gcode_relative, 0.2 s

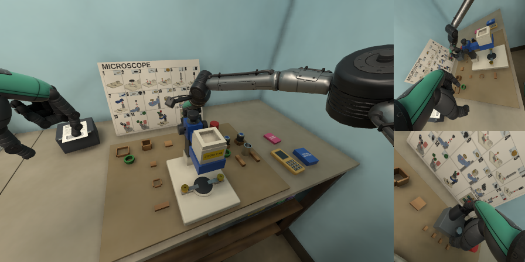R 678 -149 86, -4 -21 -98, 97 24 -9, 53, tips 16 12 124, 23 80 125, 6 80 125, -10 42 57, -22 41 51. L 430 162 262, 0 1 -100, -66 75 0, 34, tips 15 -13 124, 15 -80 126, 6 -44 74, -10 -40 66, -21 -39 59. Base. Head -14 26. Camera 182 -23 442, 76 -22 -61, -24 -97 5

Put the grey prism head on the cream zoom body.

T1 G91 G1 X-2.7 Y-3.9 Z14.2 A1.2 B0.8 C3.5 S38.0
T2 G91 G1 X0.0 Y0.0 Z0.0 A0.0 B0.0 C0.0 S34.3
